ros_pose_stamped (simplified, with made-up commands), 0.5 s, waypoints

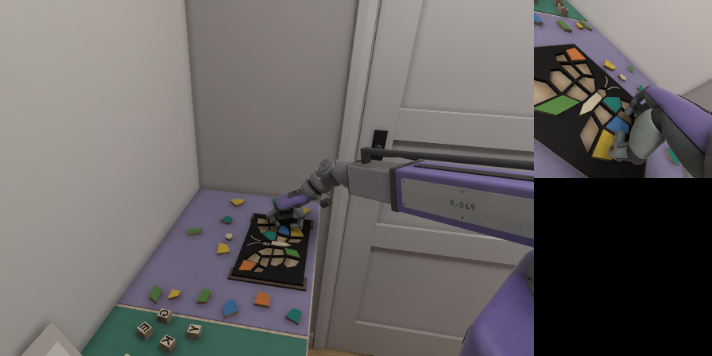R 694 -10 24, 4 5 -100, 73 68 7, 12, tips 17 25 104, 18 70 105, 7 33 74, -8 28 67, -17 31 59. Base. Camera 93 599 650, 66 -59 -47, -65 -76 2
pose: {position: {x: 0.6943, y: -0.0102, z: 0.0242}, orientation: {x: 0.398, y: 0.917, z: 0.032, w: 0.008}}
gripper: {position: 0.0116}
thumb: {thumb_x: 0.0171, thumb_y: 0.0250, thumb_z: 0.1043}
index: {index_x: 0.0176, index_y: 0.0701, index_z: 0.1046}
middle: {middle_x: 0.0068, middle_y: 0.0330, middle_z: 0.0738}
ring: {ring_x: -0.0075, ring_y: 0.0283, ring_z: 0.0670}
little: {little_x: -0.0173, little_y: 0.0310, little_z: 0.0593}
base: {forward: 0.0000, left: 0.0000, turn_left: 0.000}

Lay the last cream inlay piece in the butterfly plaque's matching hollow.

pose: {position: {x: 0.7757, y: 0.1112, z: 0.0329}, orientation: {x: 0.257, y: 0.966, z: 0.002, w: 0.002}}
gripper: {position: 0.0160}
thumb: {thumb_x: 0.0165, thumb_y: 0.0229, thumb_z: 0.1043}
index: {index_x: 0.0174, index_y: 0.0720, index_z: 0.1056}
middle: {middle_x: 0.0058, middle_y: 0.0362, middle_z: 0.0863}
ring: {ring_x: -0.0084, ring_y: 0.0307, ring_z: 0.0771}
little: {little_x: -0.0177, little_y: 0.0328, little_z: 0.0694}
base: {forward: 0.0001, left: 0.0000, turn_left: 0.000}
